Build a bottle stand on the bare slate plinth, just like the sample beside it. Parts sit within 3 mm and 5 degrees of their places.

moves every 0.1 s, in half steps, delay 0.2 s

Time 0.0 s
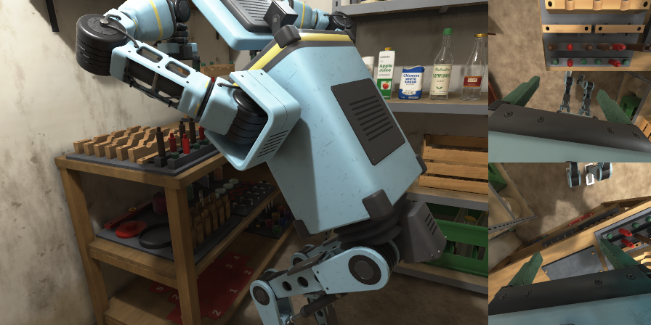C519 R519515560500600500433500425110e591475580 L451520492499600500566501575110e424488423

hold
B503499495
B511498482
B522496464
B532494449
B538492439
B540491434
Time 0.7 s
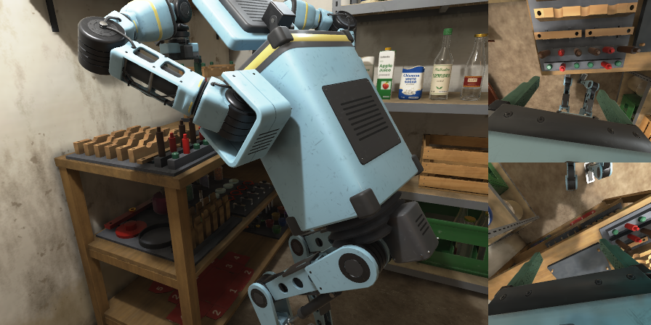C519 R525515571500600500425500434110e598475582 L450520512499600500574500567110e417488442

B539491435
B535493443
B527495456
B517496472
B506498488
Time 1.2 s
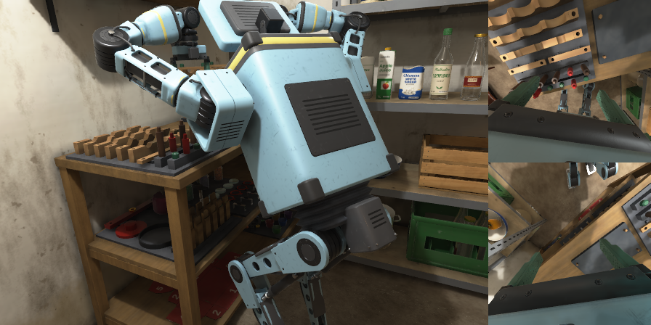C519 R538515591500600500413500450110e613475586 L453520548499600499587501550110e406488489

hold
hold
hold
hold
hold
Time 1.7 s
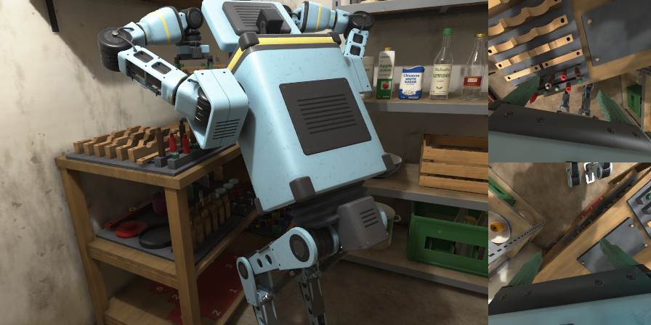C519 R540515591500600500413500451110e615475586 L454520549499600500587501549110e406488493

hold
hold
hold
hold
E510499
E535495
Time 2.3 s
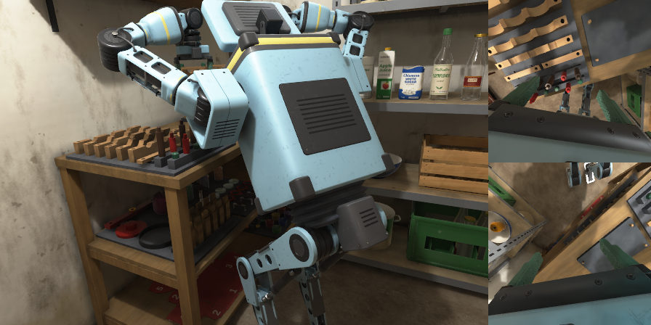C519 R540515591500600500413500451110e615475586 L454520549499600500587501549110e406488493

E569490
E600485
E616483
E613484
E590487
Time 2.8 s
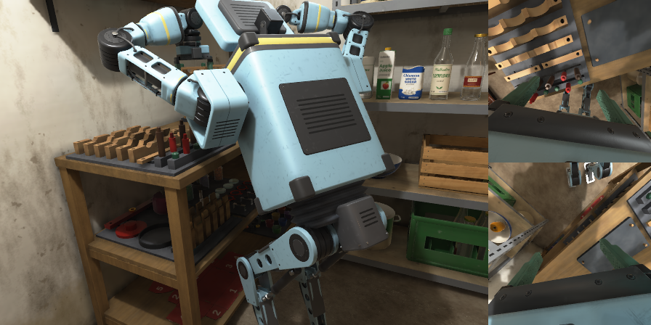C519 R540515591500600500413500451110e615475586 L454520549499600500587501549110e406488493

E555492
hold
hold
hold
hold
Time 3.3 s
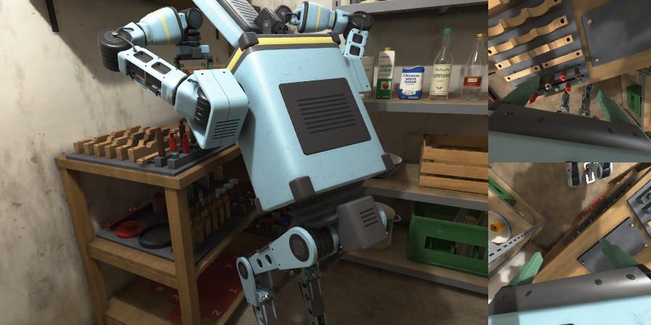C519 R540515591500600500413500451110e615475586 L454520549499600500587501549110e406488493

hold
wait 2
Re500488487
Re502476475
Re501472469
Re501472469
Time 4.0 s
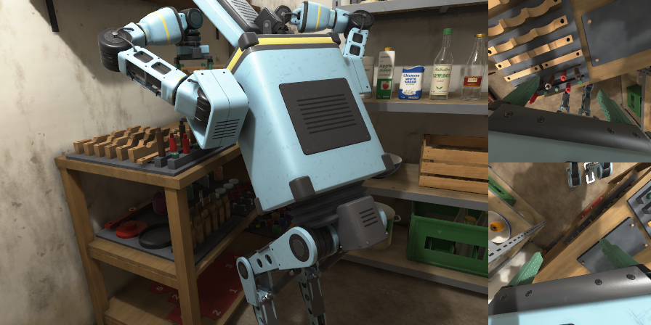C519 R540515591500600500413500451110e615472583 L454520549499600500587501549110e406488493

Re499474470 L500500500500500500460
R505506502 L496500502500502500460
R512516503500502500500 L490500502500504500460
R530540513500506500500 L469500505500508500460
R549566519499510503500 L445500510500516500470
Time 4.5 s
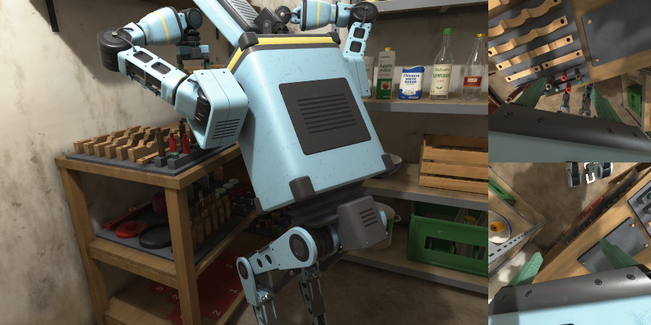C519 R542517591500600500412500452110e616468578 L452519549499600500588501547064e405488493

R557582522498510505500 L423500514500524500500
R558590521499510507500 L406500515500530500500
R553594519498512510500 L397500517500532500500
R546594518497512512500 L396502517500532500500e486522484
R540594515497510512500 L396502517501532502500e490516487
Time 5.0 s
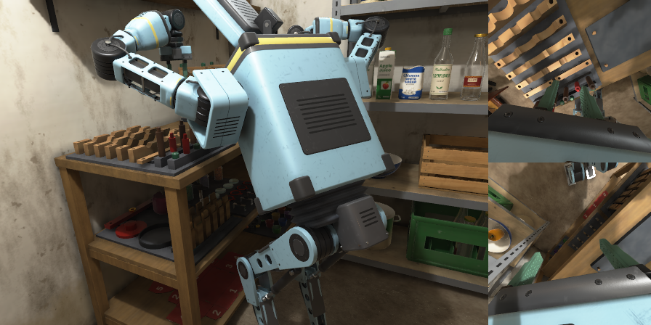C519 R556540597493600498408493461110e633485582 L429519553500600500597500524041e400496489

R535594513497510512500 L396500517501532502500e493514494
R526592508496510515500 L396502517501532502500e495516503
R520594504495510518500 L397508519500532500500e498510505
R513594500495508518500 L401520519500532500500
R507594497495508518500 L405534518501530502500
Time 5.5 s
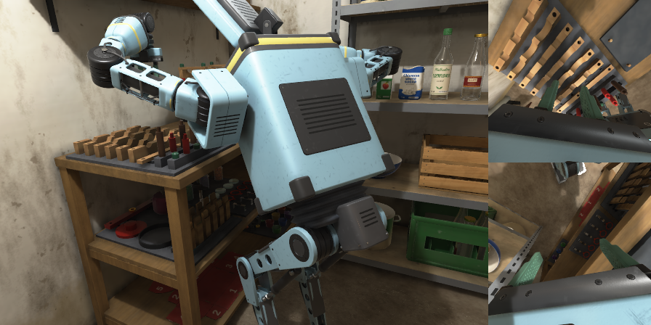C519 R563563599480598496407480470110e648514581 L404520557501600499600499498041e398500488

R500596491495508518500 L408548516503528501500
R495596489494506516500 L411556517503528501500
R490598483496506515500 L413562516501526502500
R485600478496506515500 L415564517501526502500
R485602472495504513500 L422566516501526502500e504520522
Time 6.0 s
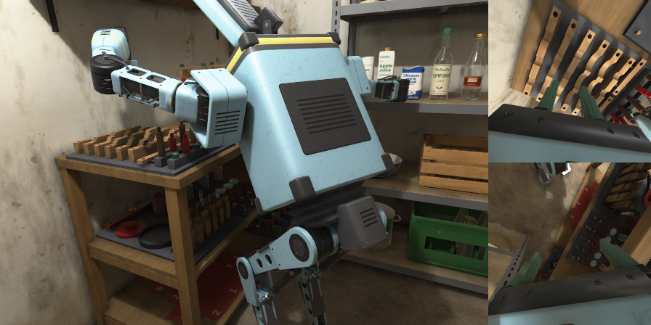C519 R563590596465593493410464477110e654540573 L379533561501600500596499472041e397506492

R485602472496504511500e500528487 L428570516501524502500e506520528
R486604469497504508500e496542486 L441572514501518502500
R487604466499502507500e492576468 L456574509501512502500
R487604462500502504500e489596452 L475564507503508501500
R491604458 L488552503
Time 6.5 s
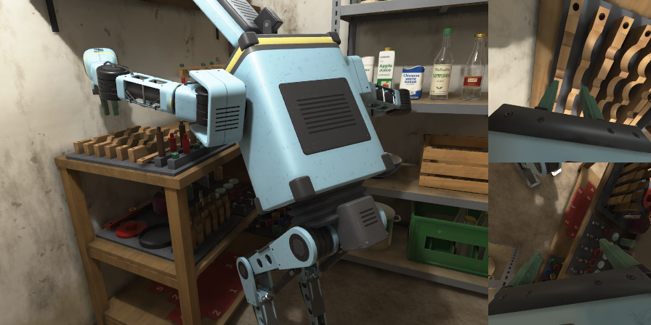C519 R559618588456589491413455481110e654554567 L362552565501600499589499454041e398513498

R495604456 L496532502501500502500
R500604453501500497500 L501518502
R505602454500500496500 L501508502
R510602451501500493500 L500504500
R516600449501500493500
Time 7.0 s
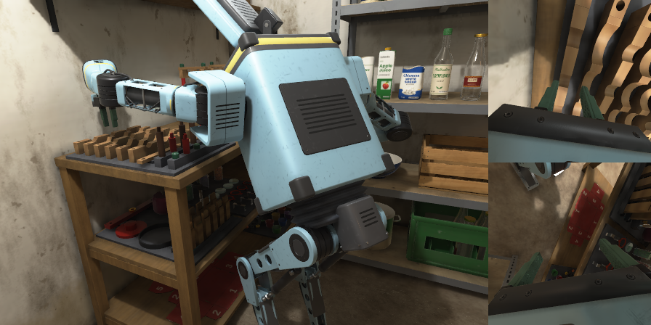C519 R558646576456590491412456481110e650573554 L360560565500600500588500453041e397517498

R522598448503500492500e485538443
R526596446502502490500
R529594445502502490500
R536592444502500490500
R539590442503500488500
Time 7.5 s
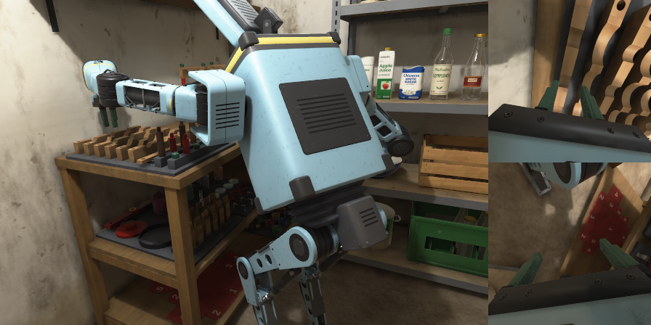C519 R565675559464593493409464481110e646583540 L360560565500600500588500453041e397517498

R543588440503500488500
R544586438503500488500
R546584437503500488500
R546582437501502488500
R548580436502502490500e472522449
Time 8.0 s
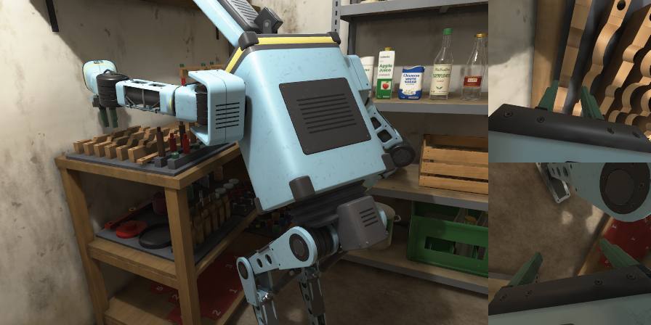C519 R576698542475597495406474480110e641589528 L360560565500600500588500453041e397517498

R549578433502500490500e469522446
R550578433502500490500e457524436
R549576435504500489500e447524432
R548574427503500492500e443524443
R545574426501500493500e440528466
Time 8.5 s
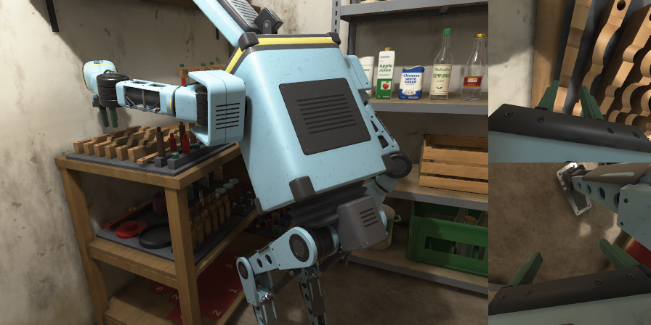C519 R588717526482598497404482480110e631595513 L360560565500600500588500453041e397517498

R541570432
R535562438
R528546452501502497500
R518528472
R509514487
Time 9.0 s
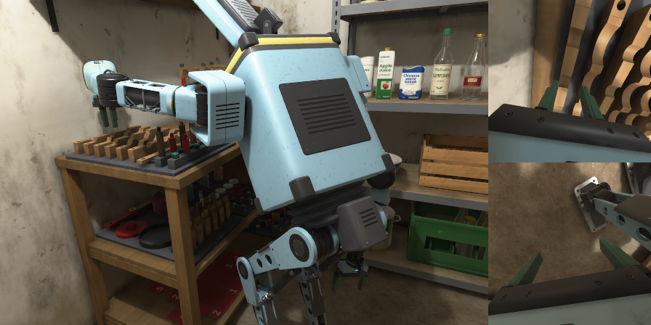C519 R597734509485599497403485480110e615603511 L360560565500600500588500453041e397517498

hold
hold
L496504502
R502500499 L492510502
L489524505499502503500
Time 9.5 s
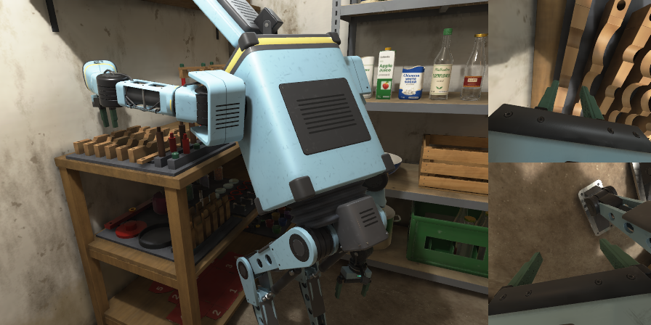C519 R598736507486599497403485480110e613605512 L360561565500600500588500453041e397517498

L487538506
L491548504
L496552502
L500548500
L500540500
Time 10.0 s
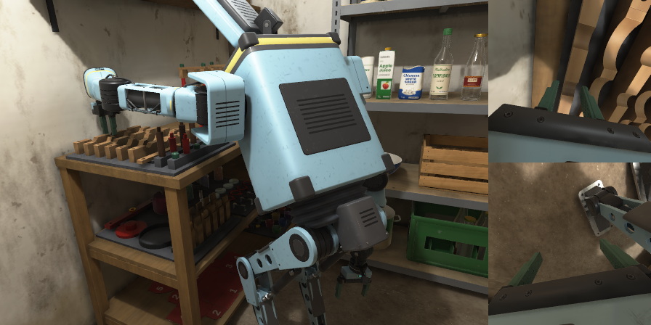C519 R599736507486599497403486480110e613605512 L358571566499600499588501452041e397522499

L500526500
L500514500
hold
hold
L500500500500500500460
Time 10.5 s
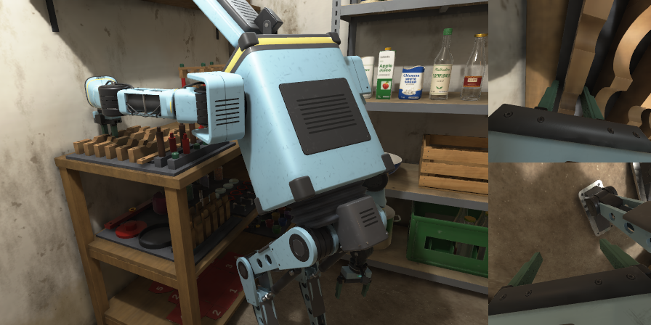C519 R599736507486599497403486480110e613605512 L358577566499600500588501452041e397525499

hold
hold
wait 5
L500494500
L500482500
L500458500
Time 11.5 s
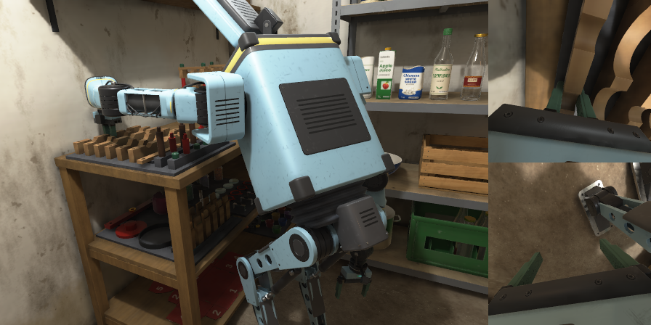C519 R599736507486599497403486480110e613605512 L358577566499600500588501452024e397525499

L500438500e505466502
L503434501
L507446501
L523468507
L543486511
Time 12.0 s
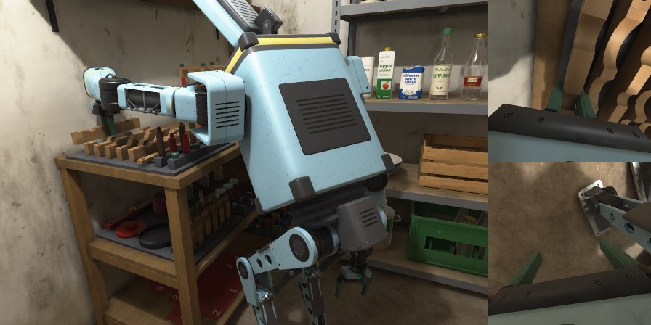C519 R599736507486599497403486480110e613605512 L358564566499600500588501452024e398518500

L568494519
L591496526
L602498530e498496496
L604500529e503492505
L606498530e507494515
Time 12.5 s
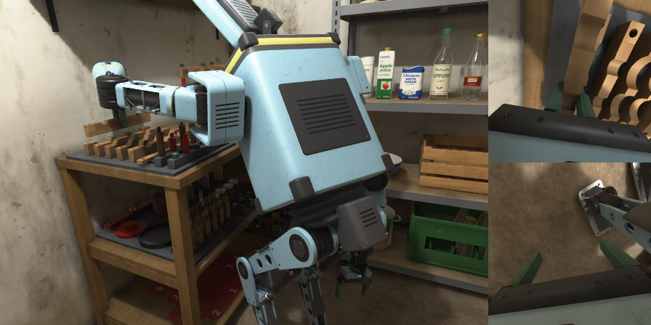C519 R599736507486599497403486480110e613605512 L378562572498600500588501452024e397518497

L606498530e508498523
L606498530e512498530
L606498530e516494534
L605500531e518496540
L605498531e523494545
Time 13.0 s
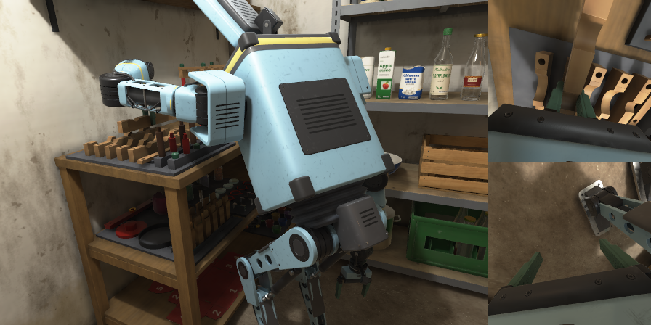C519 R599736507486599497403486480110e613605512 L404562579499600500588501452024e399517503

L605500531e527496549
L605498531e532492551
L606498528e536492554
L606496528e541492556
L606498530500500500500e547494558
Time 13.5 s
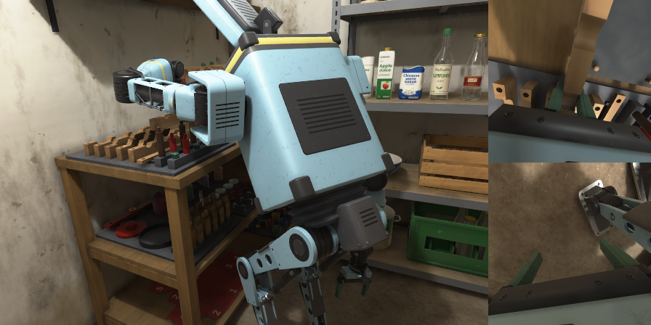C519 R599736507486599497403486480110e613605512 L432562587499600500588501452024e407515516

L605500531e551496558
L605500531e557494557
L605498531e561494556
L604498529499500498500e566494553
L603498527e570496551
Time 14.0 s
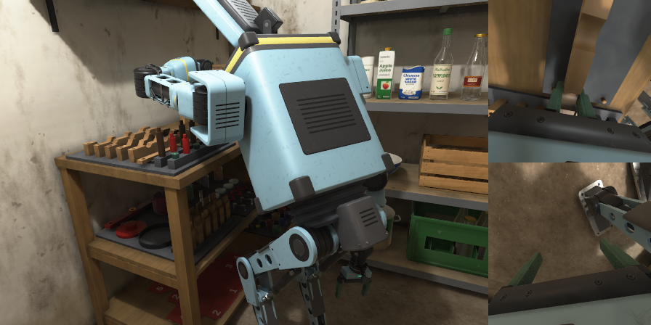C519 R599736507486599497403486480110e613605512 L460562595499600500588501452024e421514531

L594500527e569498545
L582498524e563496537
L561500518
L543504511
L523514507
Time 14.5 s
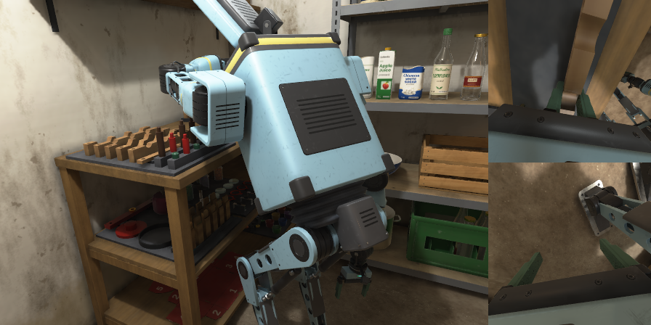C519 R599736507486599497403486480110e613605512 L485562602499600499588501452024e439513542

L510520502
L503518501
L500510500
L500504500
L500502500
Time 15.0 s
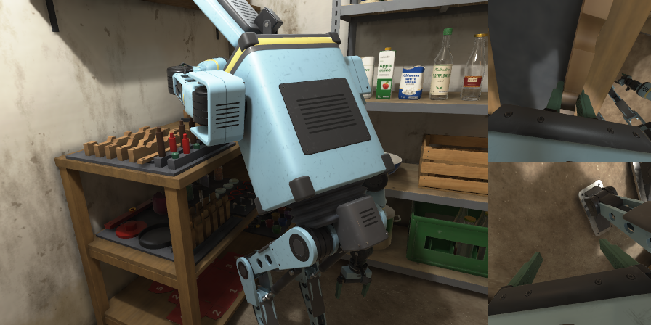C519 R599736507486599497403486480110e613605512 L490566603499600500588501452024e441515543

hold
hold
hold
L501508497
L501516497501500502500
L501516497
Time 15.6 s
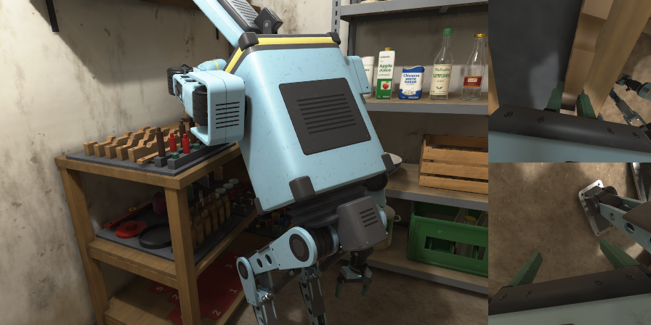C519 R599736507486599497403486480110e613605512 L490567603499600500588500452024e441516543

L501512497
L500510500
L500508500
L500506500
L500504500
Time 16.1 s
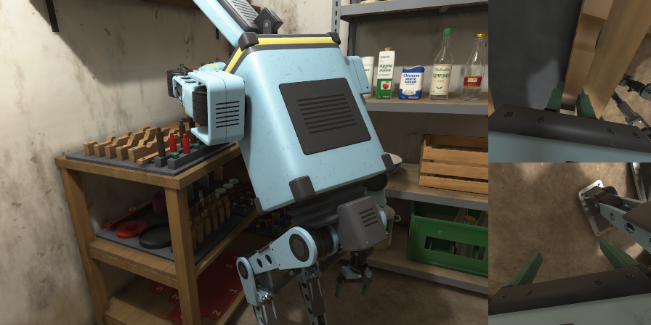C519 R599736507486599497403486480110e613605512 L490571603499600500588501452024e440518544

L500504500
L500506500
L500508500
L500508500
L500508500
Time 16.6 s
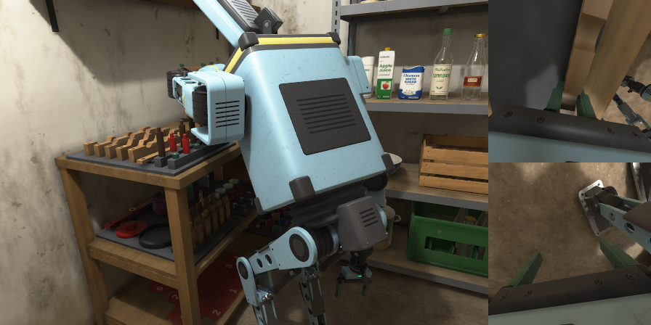C519 R599736507486599497403486480110e613605512 L490573603499600500588501452024e440519544

L500510500
L500510500
L500506500
L499502498
hold
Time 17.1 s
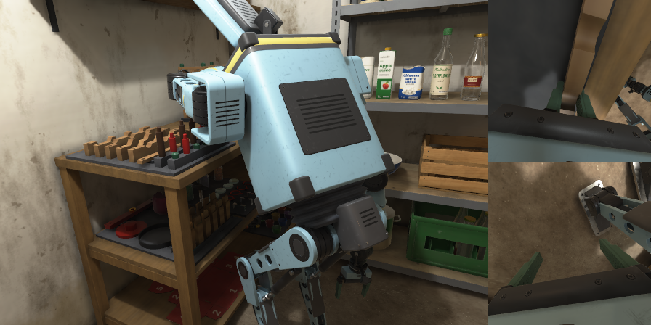C519 R599736507486599497403486480110e613605512 L490575603499600500588501452024e440520544

hold
L500502500500500500517
hold
hold
hold
hold
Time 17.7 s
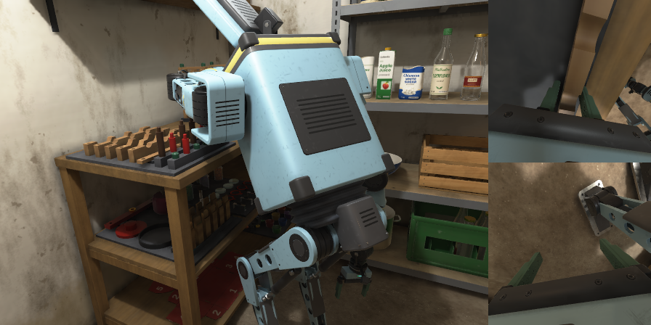C519 R599736507486599497403486480110e613605512 L490575603499600501588501452041e440521544

L500492500
L500480500
L500458500e504472498
L500442500e505462497
L500446500
L499462498
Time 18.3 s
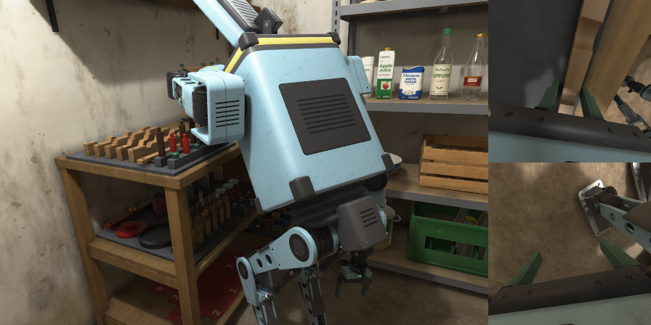C519 R599736507486599497403486480110e612605512 L490567603499600501588501452041e440515543

L489478494
L473492490
L444500480
L419500472
L403500466e425498451
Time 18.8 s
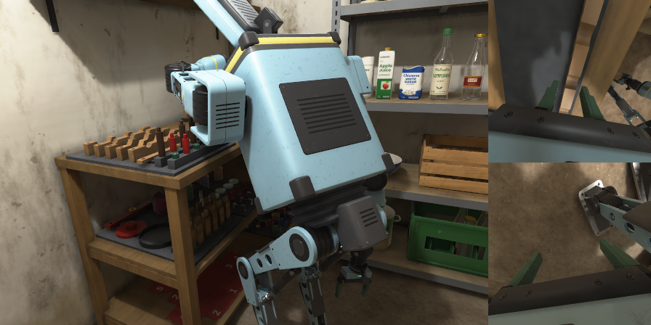C519 R599736507486599497403485480110e612605512 L486562601499600501588501452041e435513540

L398500461e424498445
L396500460e427502441
L394500461e431506437
L394502461e437506436
L394500461e444506436
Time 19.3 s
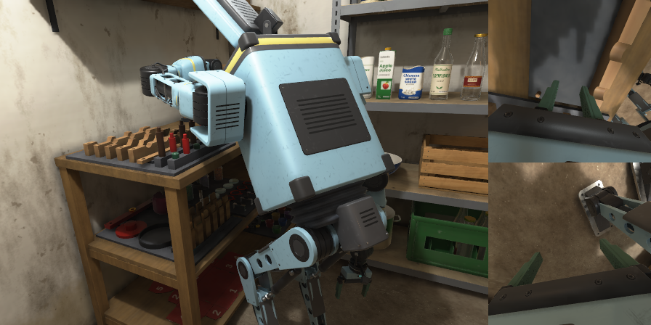C519 R599736507486599497403486480110e613605512 L457562590499600501588501452041e415514525

L396498462e451506437
L396500462e455508437
L394502461e462504436
L394500461
L396498460
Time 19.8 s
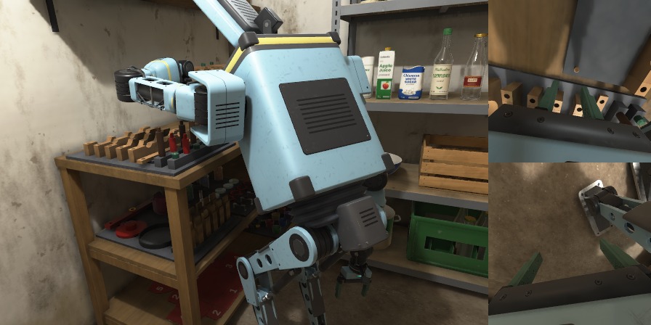C519 R598736507486599497403485480110e613605512 L428562580499600500588501452041e402516507

L396500462
L395502463
L395500463e483504455
L394500461e487498458
L396500462
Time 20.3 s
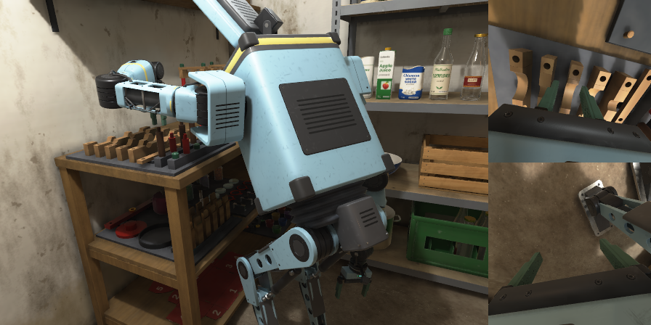C519 R599736507486599497403486480110e613605512 L403562571499600500588501452041e395518493

L402500464
L412500466
L428500474
L447502481
L469506490
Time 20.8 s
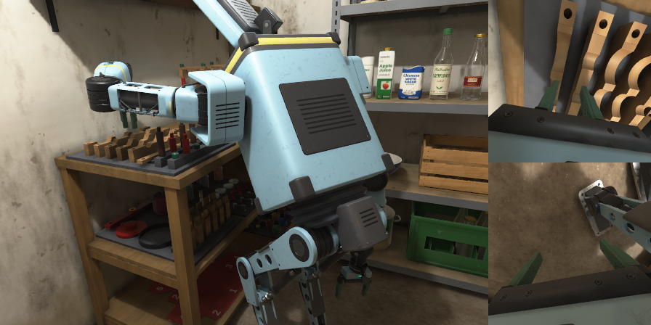C519 R599736507486599497403486480110e613605512 L377562561499600500588501452041e393519486

L484508494
L493508499
L498506501
hold
hold
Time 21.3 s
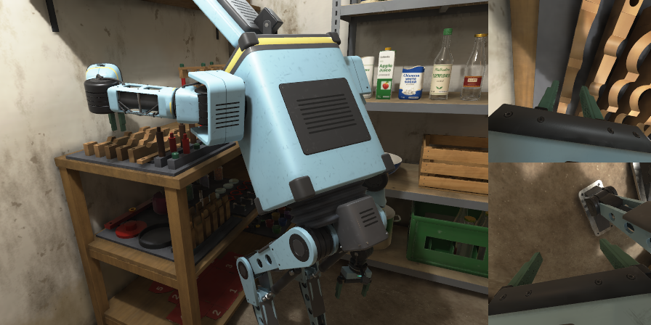C519 R599736507486599497403486480110e613605512 L370563559499600500588501452041e393520486

hold
L500504500
L500508500
L500518500
L501530502e498504496
L501538502
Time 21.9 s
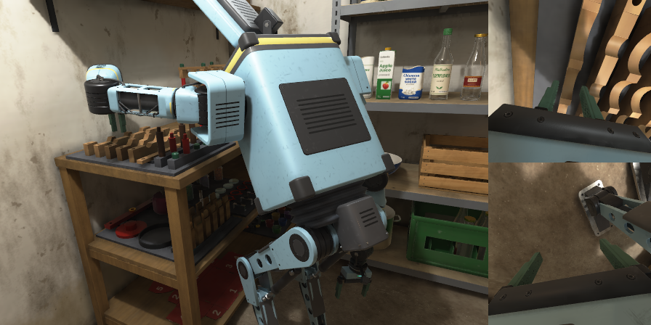C519 R599736507486599497403486480110e613605512 L370566559499600500588501452041e393521486

L500540500
L499540498
L499532498
L500520500
L501510502
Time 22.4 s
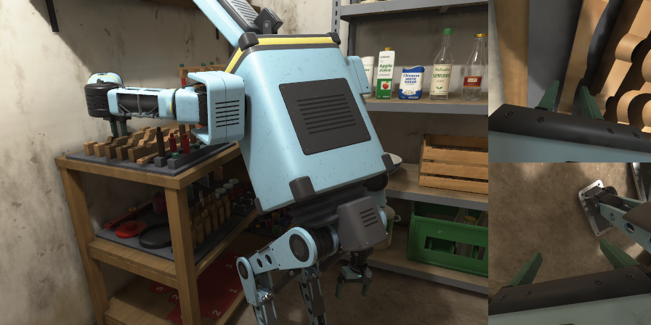C519 R599736507486599497403486480110e613605512 L371575559499600500588501452041e393524485

hold
L500502500
L500502500500500500460
hold
hold
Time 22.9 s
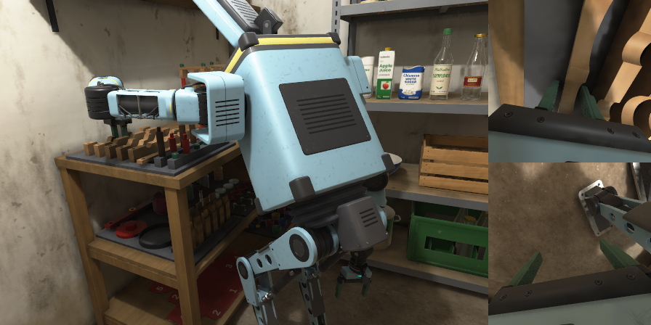C519 R599736507486599497403486480110e613605512 L371577559499600500588501452034e393525485

hold
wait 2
L500492500
L500480500
L500456500
L500440500
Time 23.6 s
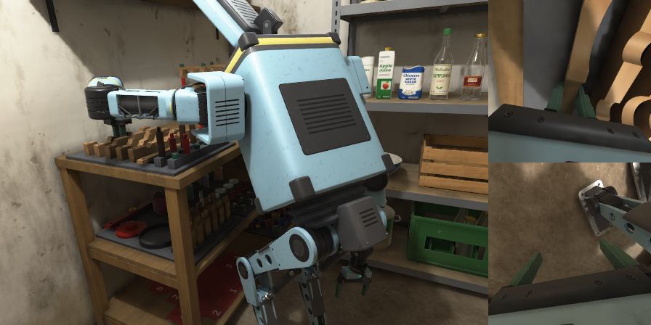C519 R599736507486599497403486480110e613605512 L371576559499600500588501452024e393524485

L503440501
L509454505
L526474519e506484513
L548488533e506488522
L570496547e511492533
